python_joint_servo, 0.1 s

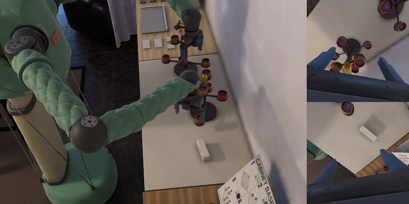R joints 94 60 -106 107 -93 76 -11, 764 -366 273, 0 0 -100, 85 -53 0, 110. L joints 92 26 -96 95 -90 84 -163, 823 -10 338, 0 0 -100, 79 61 0, 110. Torso joints 851. Base. Camera 634 -1354 1397, -2 70 -72, 100 -6 -8
right.servo_j([1.643, 1.052, -1.856, 1.876, -1.628, 1.329, -0.183])
right.gripper.move(0.110)
left.servo_j([1.608, 0.450, -1.683, 1.661, -1.577, 1.460, -2.847])
left.gripper.move(0.110)
torso.move(0.851)
base.move(0.000, 0.000, 0.000)

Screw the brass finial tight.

right.servo_j([1.642, 1.052, -1.856, 1.873, -1.627, 1.329, -0.186])
left.servo_j([1.614, 0.507, -1.680, 1.717, -1.572, 1.470, -2.850])
